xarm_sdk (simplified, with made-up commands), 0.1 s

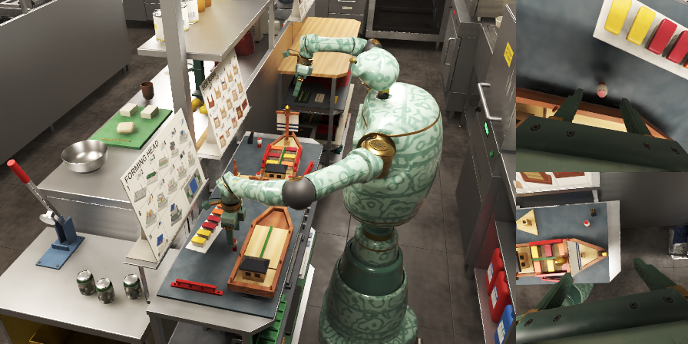R 428 -400 1178, 25 4 -97, 18 -98 0, 110. L 490 368 964, -1 -1 -100, 3 -100 1, 67. Base. Camera 67 1542 2081, 22 -79 -57, -97 -26 -2
right.set_servo_cartesian([427.7, -400.3, 1178.4, 179.8, -14.9, 10.3])
right.set_gripper_position(850)
left.set_servo_cartesian([490.1, 367.5, 964.4, 179.6, 0.5, 1.9])
left.set_gripper_position(518)
base.move(0.0, 0.0, 0.0)

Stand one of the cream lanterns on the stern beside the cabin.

right.set_servo_cartesian([427.8, -400.6, 1178.2, 179.8, -14.9, 10.3])
left.set_servo_cartesian([490.4, 367.5, 959.4, 179.6, 0.5, 1.9])
left.set_gripper_position(332)
base.move(0.0, 0.1, 0.0)
